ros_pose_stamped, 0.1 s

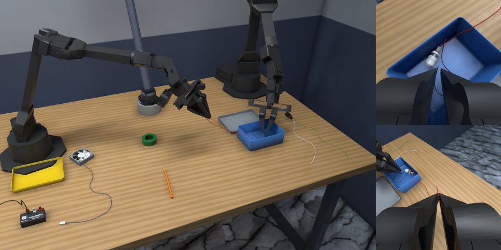R 375 31 165, 53 39 -75, 61 -79 2, 1. L 404 272 40, 32 -37 -87, -79 -62 -3, 6. Camera 1064 -459 699, -71 43 -56, 52 85 0
right_pose: {position: {x: 0.3753, y: 0.0311, z: 0.1649}, orientation: {x: -0.884, y: -0.307, z: -0.337, w: 0.106}}
right_gripper: {position: 0.0015}
left_pose: {position: {x: 0.4036, y: 0.2721, z: 0.0399}, orientation: {x: 0.868, y: -0.427, z: 0.232, w: 0.096}}
left_gripper: {position: 0.0065}

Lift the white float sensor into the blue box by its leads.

right_gripper: {position: 0.0018}
left_pose: {position: {x: 0.4036, y: 0.2717, z: 0.0400}, orientation: {x: 0.868, y: -0.427, z: 0.232, w: 0.096}}
left_gripper: {position: 0.0150}
